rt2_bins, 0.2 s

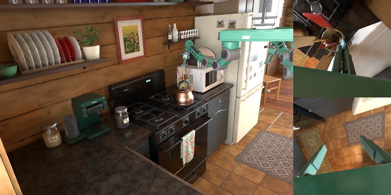R 545 63 335, -3 24 -97, 99 -9 -5, 104. L 255 834 291, -22 15 -96, 92 36 -16, 5. Base. Camera -1701 -371 816, 69 63 -36, 65 -75 -8

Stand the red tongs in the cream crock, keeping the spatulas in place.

0 128 128 128 128 128 128 0 131 127 127 131 132 143 251 128 128 128
